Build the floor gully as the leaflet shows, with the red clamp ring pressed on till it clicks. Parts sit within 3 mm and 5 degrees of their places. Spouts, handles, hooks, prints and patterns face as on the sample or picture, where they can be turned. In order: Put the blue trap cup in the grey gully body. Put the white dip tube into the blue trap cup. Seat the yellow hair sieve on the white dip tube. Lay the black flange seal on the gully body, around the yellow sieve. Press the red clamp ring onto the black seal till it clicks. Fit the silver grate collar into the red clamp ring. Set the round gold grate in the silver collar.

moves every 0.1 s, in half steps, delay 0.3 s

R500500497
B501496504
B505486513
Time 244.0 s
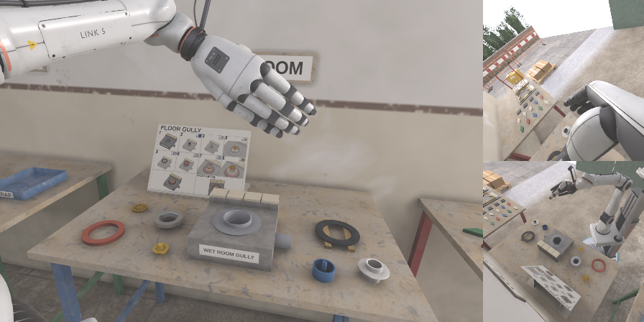C520 R520518401571548552544527414136t521485675i530648677m506649678r482650673l460647646e406516312

B509473526
R507500495 B514461538
B518452547
B521446553
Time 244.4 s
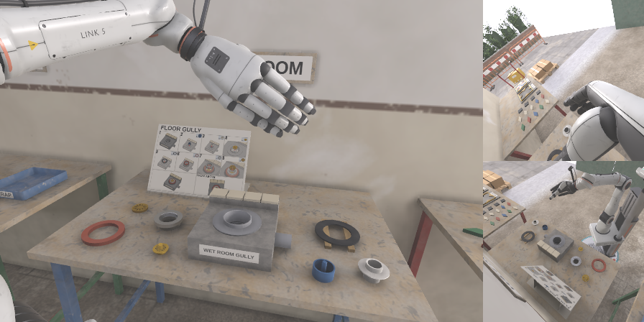C520 R520518402569548554547527416136t521484675i530648677m506649678r482650673l460647646e410516308

B521443556
B521444556
B519449551
B516457544
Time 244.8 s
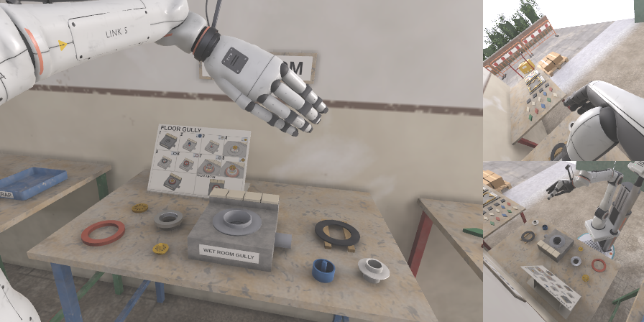C520 R527518406558548565561527426136t521484675i530648677m506649678r482650673l460647646e431516297

B512468533
B508479522
hold
hold
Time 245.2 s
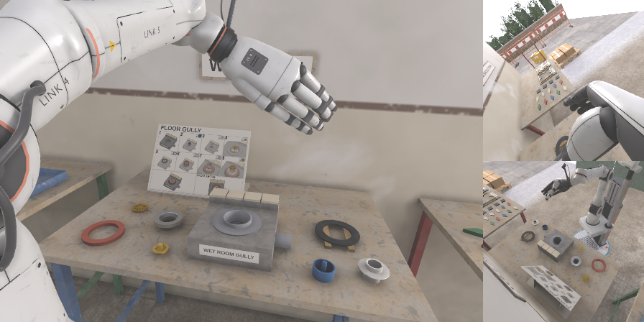C520 R530518410550548572569527433136t521484675i530648677m506649678r482650673l460647646e450516290

hold
hold
hold
hold
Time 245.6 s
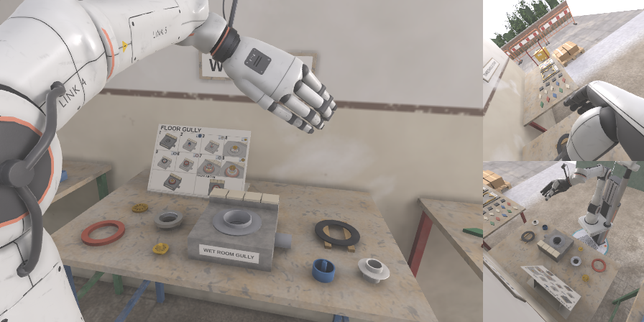C520 R529518411549548572570527434136t521484675i530648677m506649678r482650673l460647646e452516289

Ri501500500r500497501
Ri502500500m501500500r500465500l501486506
Ri503500500m502500500r501423476l505444506
Rm503500500r503420439l510414475
Rr504453427l508433440
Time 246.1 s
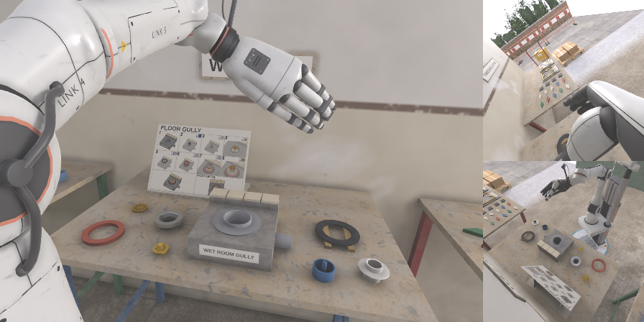C520 R529518411549548572570527434136t521485675i531648677m506649678r482637674l460643648e452516289

Rr502488452l504471440
Rl501498471
Rl501500493
R502502499t500503501i501494501m500497500r500500498l501501495
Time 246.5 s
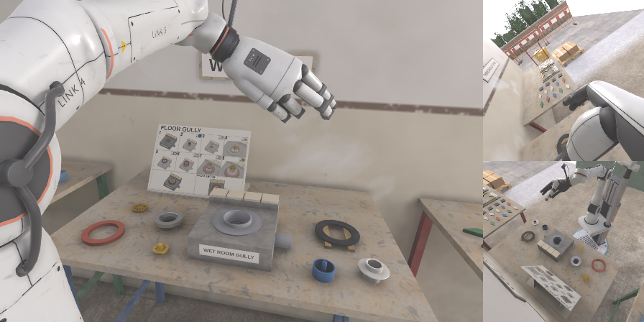C520 R529518411549548572570527434136t521484675i533648677m509649678r486557603l470554605e452516289

R504512503493496499500t500509501i501488501m500491500r500500499l500501495
R508522507486492499500t500511501i500486500m500488500
R513532511483490498500t500512500i500489500m500488500
R516536512483490498500t500511500i500489500m500488500
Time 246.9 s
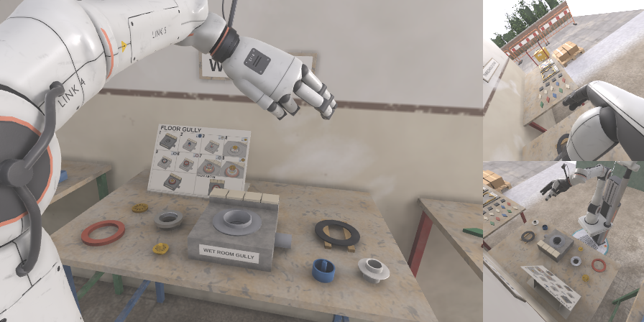C520 R530519411549549572571526434133t521489676i534641678m509645678r486557594l470555586e452516289

R515536510482490501500t500512500i500487500m500488500
R515536510482490501500t500513500i500488500m500488500
R516538509481490499500t500512500i500488500m500488500
R516538509483490498500t500511500i500488500m500488500
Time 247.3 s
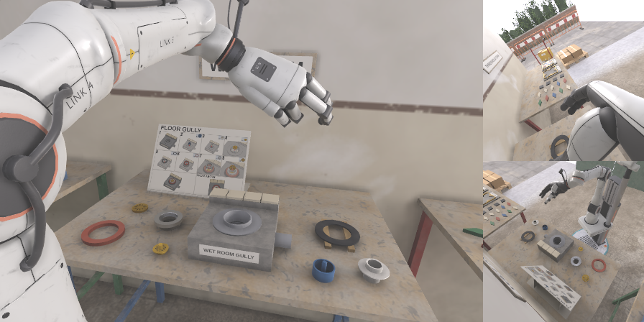C520 R532527414543559568576517437100t521504677i534624678m509628678r486557594l469555585e452516292

R516538507484488500500t500510500i500488500m500488500
R515538506482488501500t500510500i500488500m500488500
R516540505482490501500t500510500i500488500m500488500
R516542505482490501500t500510500i500488500m500488500
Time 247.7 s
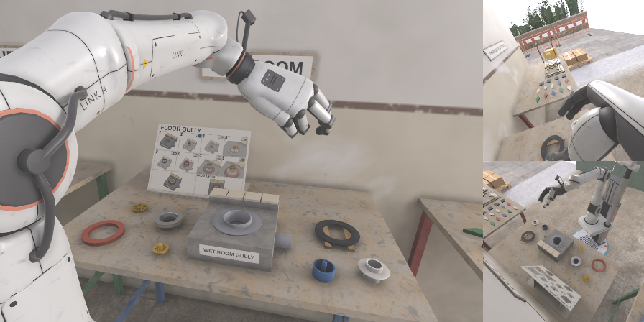C520 R535536416538567563581508442069t521519677i534608678m509612678r486557594l469555585e452515294

R515540503482488501500t500510500i500487500m500488500
R515542503482488501500t500510500i500487500m500488500
R515542503484488500500t500511500i500494500m500488500
R516542500485490502500t500511500i500496500m500495500
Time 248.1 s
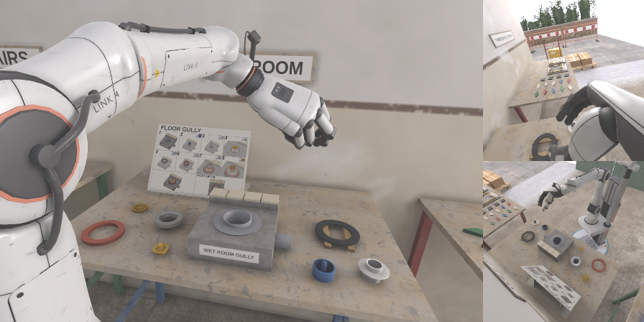C520 R538546417532576556586501449040t521532677i534591678m509596678r486557594l469555585e453515297

R515542498483488503500t500511500m500495500
R515542498483488503500t500505499i499495499m500496499r500500499l501500499
R517544497484488500500t501517494i498489496m500488495r500501496l501501497
R516542496485488502500t500501500i500500499m500499500r500500501l501500500
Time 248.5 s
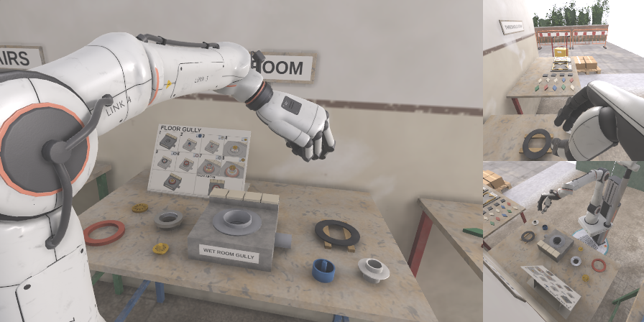C520 R541556417526583549590497457017t522546677i534583678m509586678r486557594l469555585e454515300

R515542494485488502500t501509498i500498499m500497499r500500499l500500499
R516544496483488503500t502516494i499494498m499495497r500500496l500500497
R515546494483488503500t499496501i500504501m500502501r500500501l500500501
R516546491485488502500t499489504i501506502m501506503
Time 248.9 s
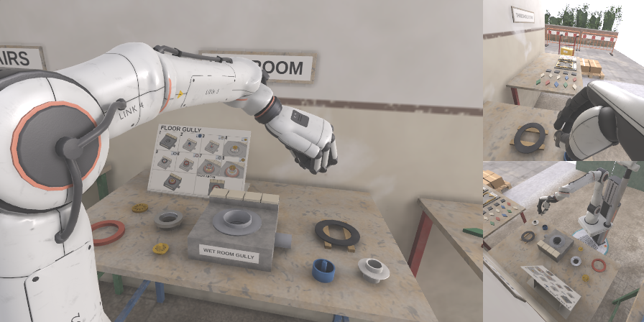C520 R545566416521589541594493467003t522554675i533579676m509579677r486557593l470555584e455515302

R515544490486486503500r500500503
R516544491486486503500r500500501
R515544490485486502500
R514548488483486503500
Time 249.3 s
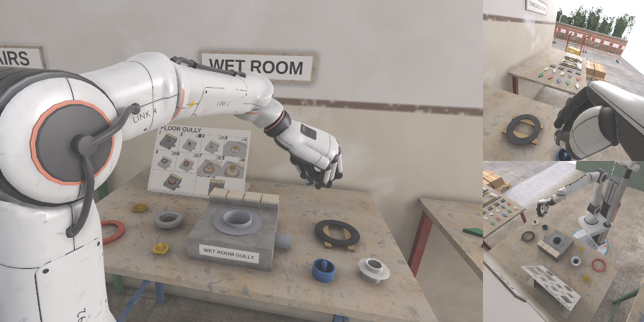C520 R547575415516593532597492476008t522552676i533581677m509581677r486557593l470555585e457515305

R515548485486488503500
R515546485486486503500
R514546483486486503500
R514546483487486505500
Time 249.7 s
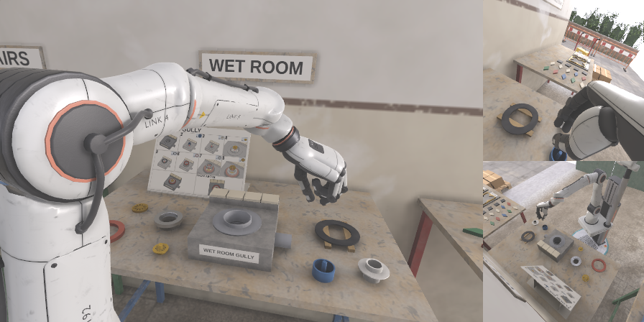C520 R551587412510597521599492489011t522550677i534582678m509582678r486557594l470555585e459516308

R514548483487486505500
R514548481486486503500
R513548479486486503500
R513546479489486504500
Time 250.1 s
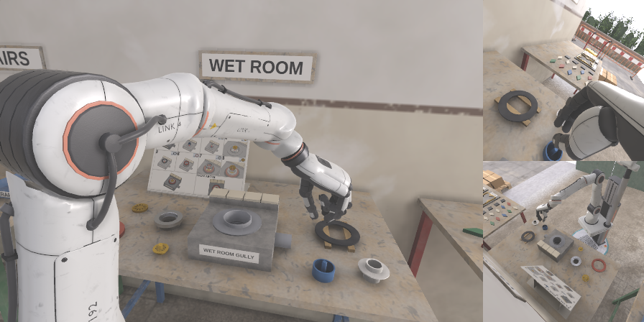C520 R553597409505599513600495499011t522550677i534582678m509582678r486557594l470555585e461516311

R512542480490486503500
R509534484492488502500
R503518489
R500504496
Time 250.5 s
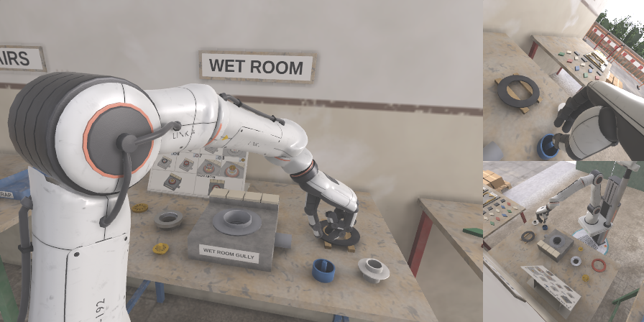C520 R556608404501600502599499512011t522550677i534582678m509582678r486557594l470555585e464517313

R499498498500500500500
hold
hold
hold
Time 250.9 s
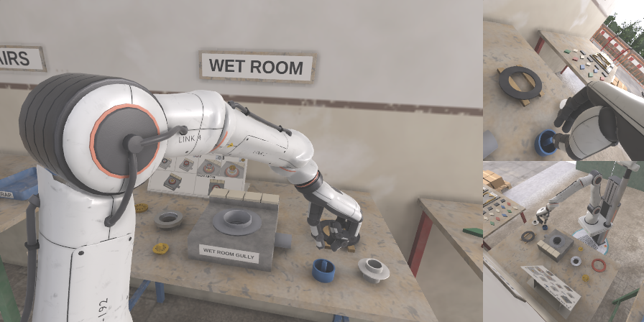C520 R557611402500600500599500515011t522550677i534582678m509582678r486557594l470555585e464517313

hold
R499496498
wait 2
R499498498
hold
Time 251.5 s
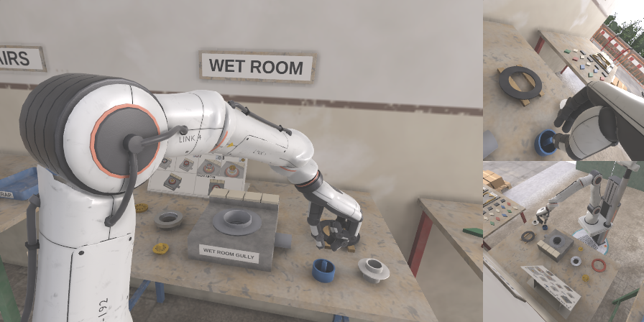C520 R557611402500600500599500515011t522550677i534582678m509582678r486557594l470555585e464517313

hold
R497512495
R495532487
R496546484
R497546490
R499544494
R499534498
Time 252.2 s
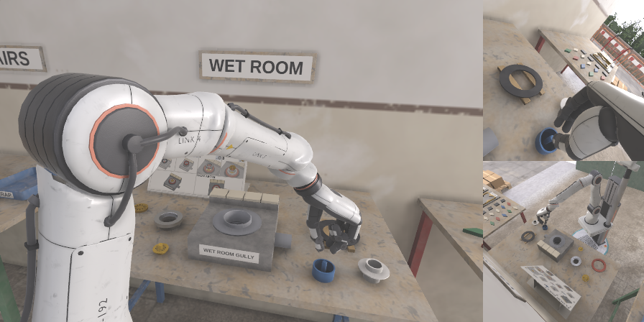C520 R556615401500600500599500515011t522550677i534582678m509582678r486557594l470555585e464517313

R499520498
R499508498
hold
hold
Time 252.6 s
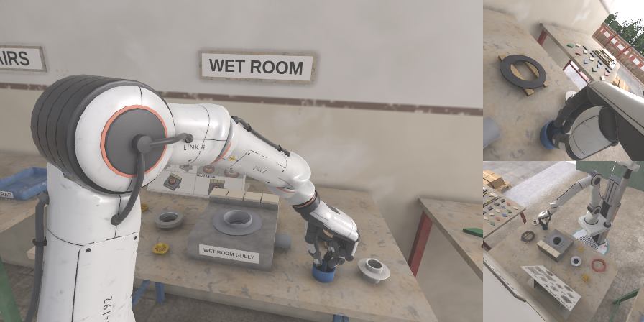C520 R556624400500600500599500515011t522550677i534582678m509582678r486557594l470555585e466517315

Rt500501500
Rt500506500i500496500m500495500
hold
Rt500505500i500496500m500495500
Rt500499500i500501500m500498500
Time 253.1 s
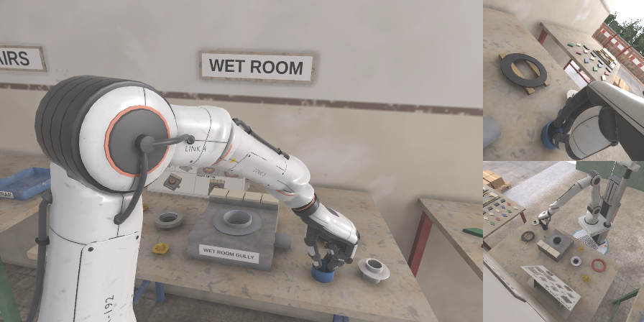C520 R556625400500600500599500514008t522552677i534581678m509581678r486557594l470555585e466517315

Rt500505498i499498499m499499499r500500499l501500499
Rt500508497i499497498m499498498r500500496l501500496
R497486499t500506498i499497499m500499499
R496468500r500500496l501500496
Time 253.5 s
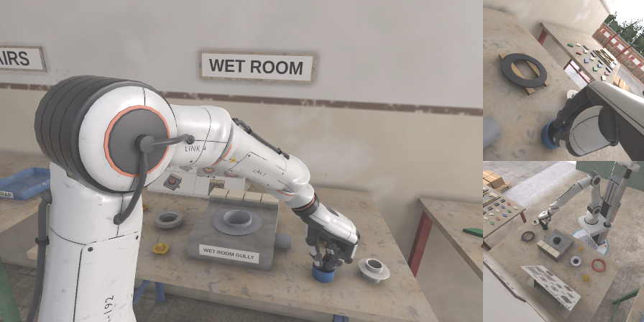C520 R556625400500600500599500514003t521554677i534580678m509578678r486557593l470555584e466517315

R481448511r500501496l500501497
R461432524m500498499l500501497
R441426537i499496499r500501497l500501497
R429434546t501505499r499501497l500501497
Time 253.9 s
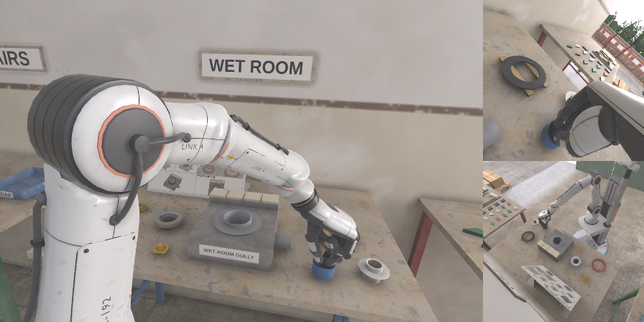C520 R554619401500600500599500514003t521555676i534580678m509578678r486557588l470556579e464517313

R421444551r499501497
R417456553r500501497l500501498
R414462555t501506498r500502498
R410468557
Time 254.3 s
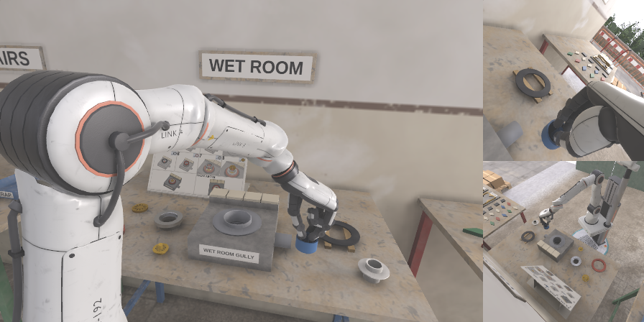C520 R540605411501600500599499514003t521555677i533580678m509578677r486558584l469557576e460516311

R411474558
R411480558
R409486559
R409492559
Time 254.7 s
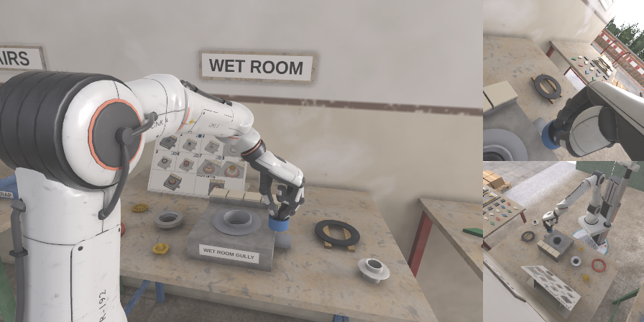C520 R519597424501600500599499514002t521555676i533580678m509578677r486560582l469558575e459517315

R422500550
R442508536
R467508518
R487504505
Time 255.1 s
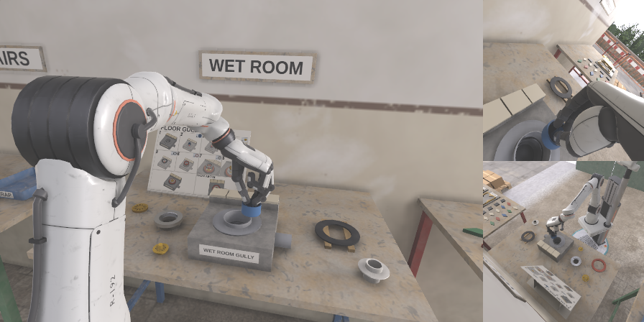C520 R503596435501600499599499514002t521555676i533580678m509578677r486560582l469558575e457518323

hold
hold
hold
hold
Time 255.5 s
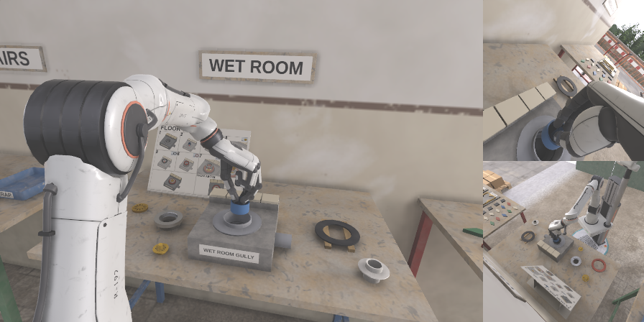C520 R498598438500600499599500515002t521555676i533580678m509578677r486560582l469558575e456519326

hold
R503498496
hold
Rt501505499i499495499l501501499
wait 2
